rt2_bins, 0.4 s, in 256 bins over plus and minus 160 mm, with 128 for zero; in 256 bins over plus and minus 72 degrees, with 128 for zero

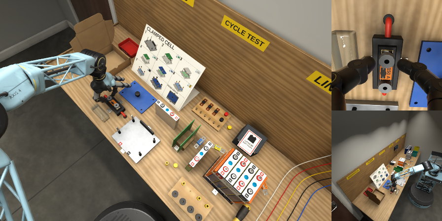R 632 -529 856, 0 1 -100, 0 -100 -1, 34, tips 0 -30 176, 30 125 157, 0 27 178, -30 125 157. Base. Camera 75 -357 1712, 29 -35 -89, -71 -70 4

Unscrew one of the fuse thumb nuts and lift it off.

0 145 115 127 128 128 128 199 128 128 128 128 128 128 128 128 128 128 128 128 128 128 128
